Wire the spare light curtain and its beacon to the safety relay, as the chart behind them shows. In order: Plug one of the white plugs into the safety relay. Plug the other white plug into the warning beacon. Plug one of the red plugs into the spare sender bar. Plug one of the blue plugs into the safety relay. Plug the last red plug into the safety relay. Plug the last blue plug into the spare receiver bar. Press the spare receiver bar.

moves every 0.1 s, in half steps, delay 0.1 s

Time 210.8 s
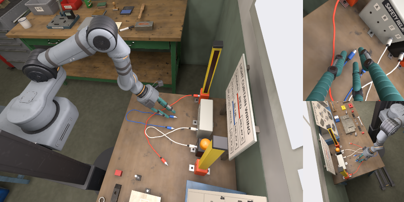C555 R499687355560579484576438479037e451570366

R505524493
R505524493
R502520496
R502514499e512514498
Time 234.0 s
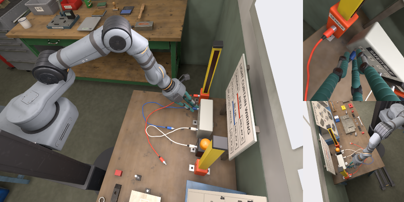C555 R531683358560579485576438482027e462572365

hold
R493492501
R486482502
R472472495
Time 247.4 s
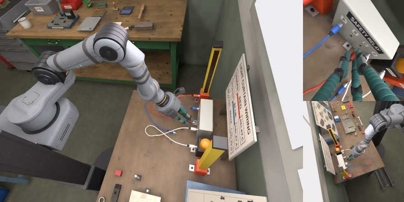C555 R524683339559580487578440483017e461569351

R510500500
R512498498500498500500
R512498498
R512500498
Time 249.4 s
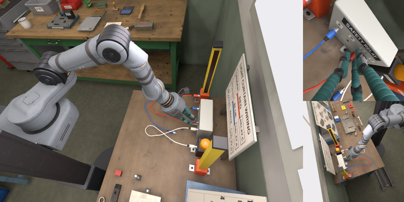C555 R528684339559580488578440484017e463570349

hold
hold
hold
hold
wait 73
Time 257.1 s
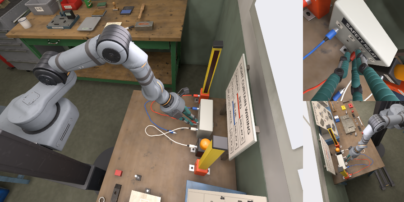C555 R528683339559580488578440484017e463570349

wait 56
R496498501500500500510
R496498501500500500507
hold
hold
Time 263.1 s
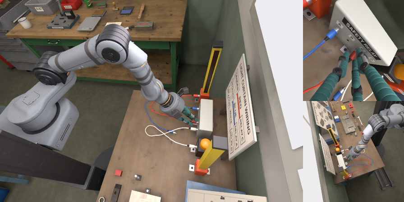C555 R527683339559580488578440484025e462569349

hold
R496496501
R488486502
R477476504
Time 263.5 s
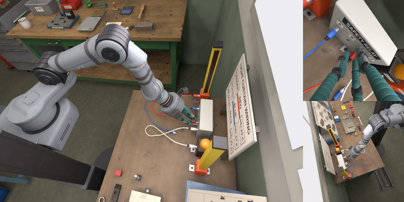C555 R527683339559580488578440484025e462569350

R464470504500502500513
R449470501500508500500
R432474497500514500500
R423484491499518498500
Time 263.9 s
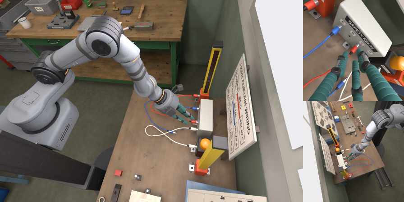C555 R518676339559580486577439481034e455561352

R420496488499518498500
R427506488499516498500
R441512489500512500500
R458516490
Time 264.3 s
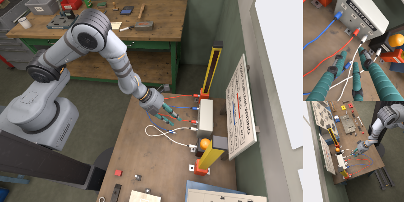C555 R503675337558579480574438473038e449559353

R474516493498504501500
R485512497e507512502
hold
hold
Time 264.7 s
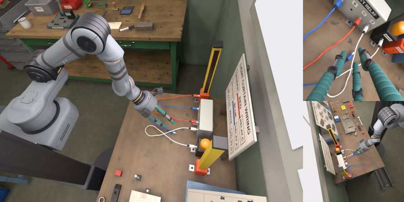C555 R496678336557579477573438471038e449561353

hold
R500500500500500500490
R499508498
R496516498
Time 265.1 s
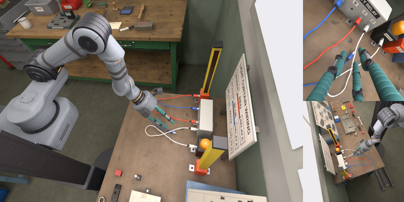C555 R496678336557579477573438471036e449561353

R493520498
R493522498500498500500
R493526498
R493532498
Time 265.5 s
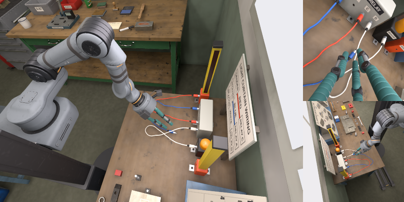C555 R495682336557579477573438471028e450565352

R495534497
R496534495
R500528490
R503524485
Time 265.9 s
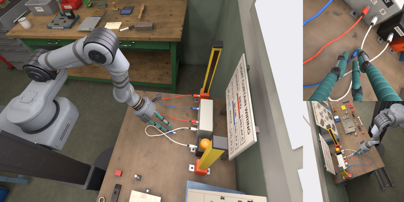C555 R494689335558579478573438471028e452572351

R507516484
R513508487
R516504492
R513504494
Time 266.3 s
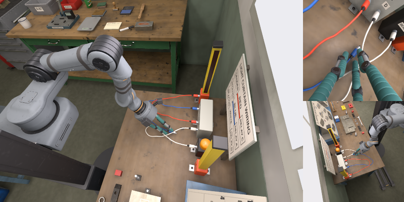C555 R496693332558579478573438471028e454576348

R509504498
R506502498
R504502499
hold
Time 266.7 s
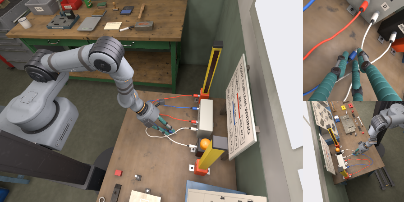C555 R498694331557579478573438471028e455577347

R501502502500500500490
R501502502500500500490
R501502502500500500490
R499500498500500500490
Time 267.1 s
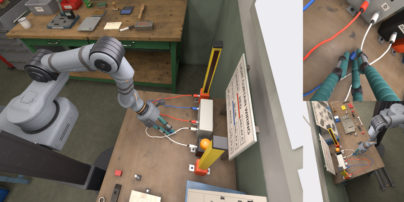C555 R498694331557579477573438471019e455577348

R499500498500500500490
R500500500500500500491
R500500500500500500491
R500500500
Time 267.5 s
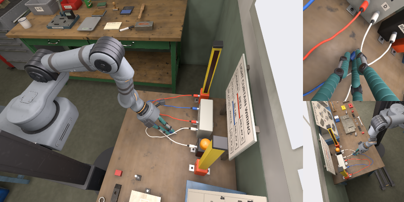C555 R498694331557579478573438471018e455577348

hold
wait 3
R500492510
R499482521
R489468525
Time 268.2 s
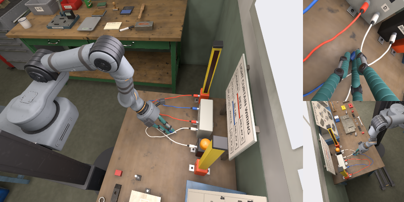C555 R498692333557579478573438471017e454575350

R481454518
R486434499
R496426480500498500500
R503452479
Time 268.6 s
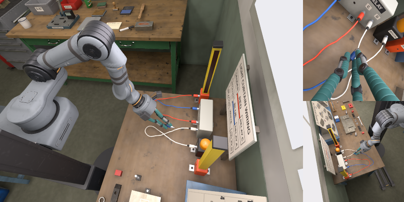C555 R495681335558579478573438472017e450566352

R504484489
R503502497500500500500
hold
R500500500
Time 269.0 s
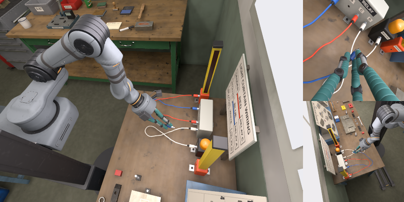C555 R496677332557579478574439472017e448560349

hold
R500500500
hold
hold
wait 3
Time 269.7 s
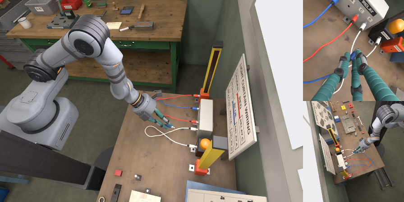C555 R496677332557579478574439472017e448560349

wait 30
R503496487
R508490472
R513492453500498500500
R516496438500496500500
R519498422500494500500
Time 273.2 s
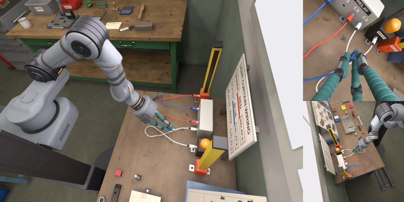C555 R498676325558579478574438473017e449559341

R522498411500490500500
R526498403502488499500
R526500400502488499500
R523502403500488500500
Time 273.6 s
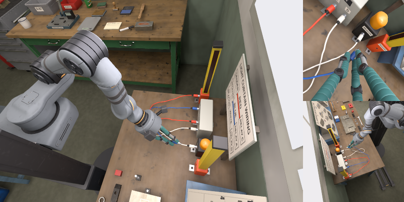C555 R503676306559579482576438478017e450560321

R524506410500490500500
R523518431502492499500
R524530454
R519532476
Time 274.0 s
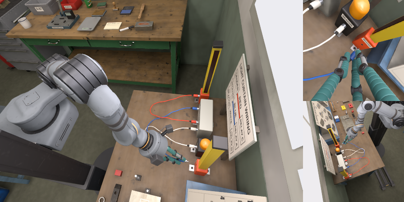C555 R508679289560579487577439483017e453564306

R512526493
R504514499
hold
R500500500
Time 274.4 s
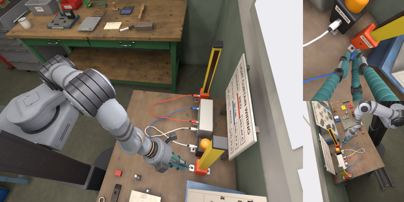C555 R510683287560579487577438483017e455568305

hold
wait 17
R503500500
R508500501
R511500501500498503500
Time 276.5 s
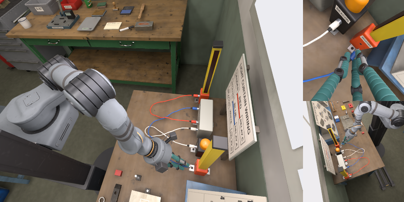C555 R511683287560579487577438483017e455568305

R511500501
R511498501
R510498500500498500500
R512500498
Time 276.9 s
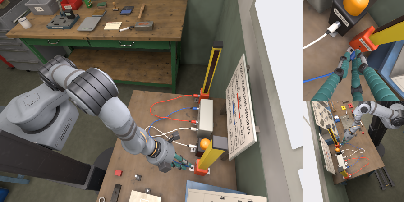C555 R513683287559579487578439483017e456568306

R513500497
R512500495
R513498497
R516498494
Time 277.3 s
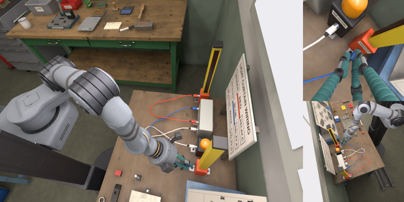C555 R515683287559580488578440484017e458568306

R521498493
R523498494
R526498494
R529498491
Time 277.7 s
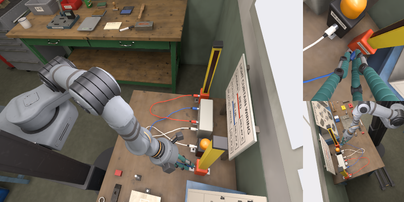C555 R516683286558581488579441483018e459568306

R523498494
hold
R519498495
R515498496
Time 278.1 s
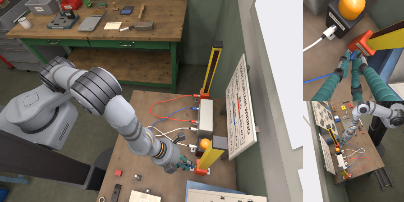C555 R516683286557581488579441483018e459568306

R510498497
R506498498
R502498499
R497498500
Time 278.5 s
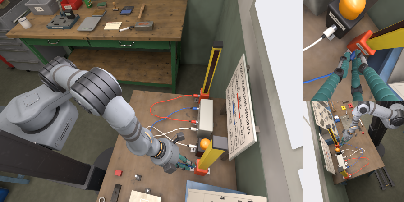C555 R516683286559580488578440484017e459568306

hold
R496498501
hold
hold
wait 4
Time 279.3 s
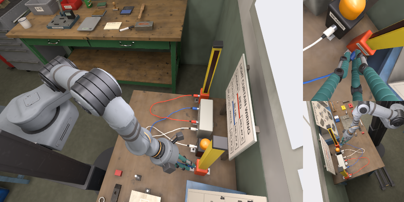C555 R516683286560579488578439484017e458568306

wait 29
R500500500
hold
hold
hold
hold
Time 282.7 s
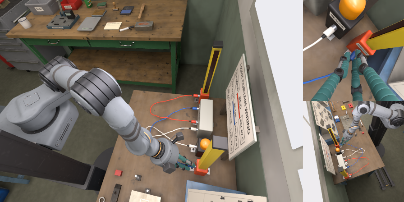C555 R516683286560579488578439484017e458568306

R500500500500500500510
R500500500500500500506
hold
hold
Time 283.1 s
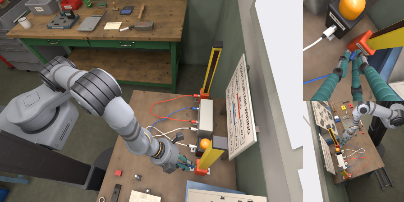C555 R516683286560579488578439484023e458568306

R496494501
R485482504
R474470506
R462458508
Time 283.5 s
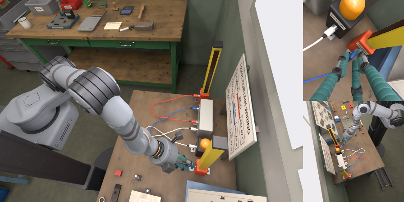C555 R514681287560579488578439484024e456565306

R452446508500500500540
R443436513500500500540
R436432514501500502540
R433432516501500502540
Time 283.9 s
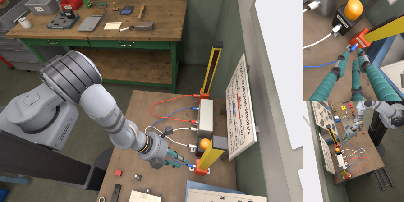C555 R505670288560579487577439484031e449555308

R439440514500500500540
R449450511500500500540
R461462509501500502540
R473474505501500502540
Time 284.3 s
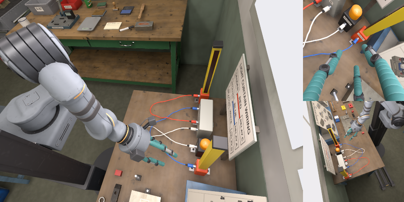C555 R491656292560579487577439484070e435540313

R484486503501500502540e482490507
R493494501503500500540e487496506
R498498501500500500535e497502503
hold
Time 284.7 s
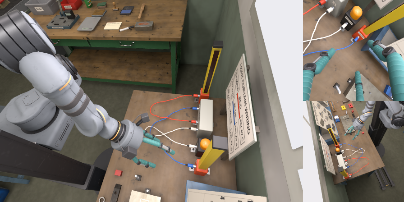C555 R488653292560579488578439484102e433538314

hold
hold
hold
hold
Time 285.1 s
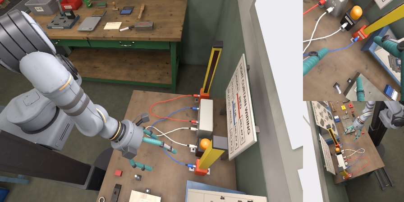C555 R488653293560579487578439484128e433538314

hold
hold
hold
hold
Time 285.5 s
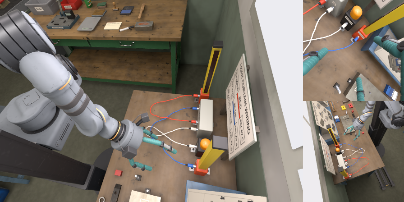C555 R488653292560579487578439484128e433538314

hold
hold
hold
hold
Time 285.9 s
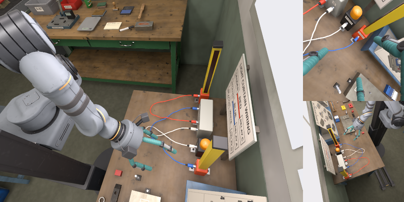C555 R488653292560579487578439484128e433538314

done
